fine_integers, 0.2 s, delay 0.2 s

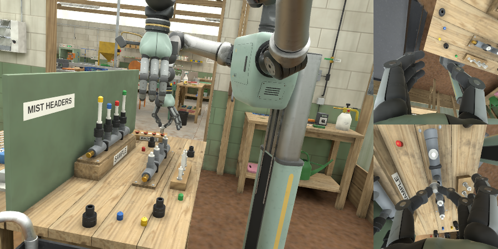R 415 -149 187, -3 1 -100, -95 32 3, 9, tips 0 -15 144, 23 78 145, 0 12 146, -23 79 145. L 494 399 396, -1 0 -100, 0 -100 0, 47, tips 0 33 144, 23 -31 147, 0 -31 147, -23 -31 147. Base. Camera 512 1092 483, -16 -96 -22, -98 14 12
41543,-14881,18737,18152,-25426,-430,876,0,-1450,14350,2303,7800,14491,0,1195,14625,-2303,7855,14496,49408,39930,39625,-31402,2,120,4659,0,3335,14449,2303,-3093,14657,0,-3093,14657,-2303,-3094,14657,0,0,0

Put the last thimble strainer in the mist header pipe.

41722,-12080,17616,18850,-24992,-423,0,0,-591,14041,2303,7810,14483,0,-507,13822,-2303,7817,14513,49393,39956,39645,-31403,4,118,4682,0,3319,14455,2303,-3171,14597,0,-3171,14597,-2303,-3171,14597,15,4,1
